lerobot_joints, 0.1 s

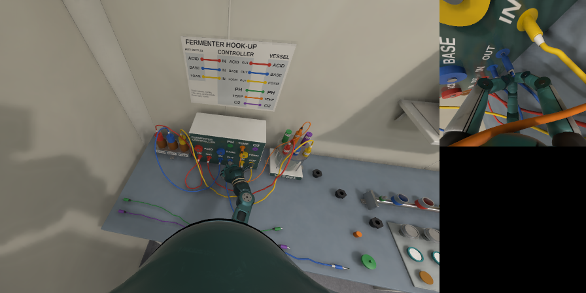R joints 22 -2 86 94 -34 95, 547 -40 55, 69 27 -67, -69 0 -72, 0, tips 0 -4 151, 8 5 152, -7 4 152. Torso joints 777. Base. Camera 100 2 815, 62 -1 -79, -1 -100 0
{"j1.pos": 21.8, "j2.pos": -1.9, "j3.pos": 85.8, "j4.pos": 93.7, "j5.pos": -33.8, "j6.pos": 94.7, "grip.pos": 0, "thumb_x.pos": 0.0, "thumb_y.pos": -4.0, "thumb_z.pos": 151.2, "index_x.pos": 8.3, "index_y.pos": 4.8, "index_z.pos": 151.8, "middle_x.pos": -6.8, "middle_y.pos": 3.9, "middle_z.pos": 152.3, "t1.pos": 776.8, "forward.pos": 0.0, "left.pos": 0.0, "turn_left.pos": 0.0}

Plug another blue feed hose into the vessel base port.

{"j1.pos": 21.9, "j2.pos": -1.5, "j3.pos": 85.8, "j4.pos": 94.3, "j5.pos": -33.6, "j6.pos": 93.8, "grip.pos": 20, "thumb_x.pos": 0.0, "thumb_y.pos": 18.0, "thumb_z.pos": 136.2, "index_x.pos": -21.7, "index_y.pos": -12.2, "index_z.pos": 127.8, "middle_x.pos": 22.2, "middle_y.pos": -13.1, "middle_z.pos": 127.3, "t1.pos": 777.0, "forward.pos": 0.1, "left.pos": 0.0, "turn_left.pos": 0.0}
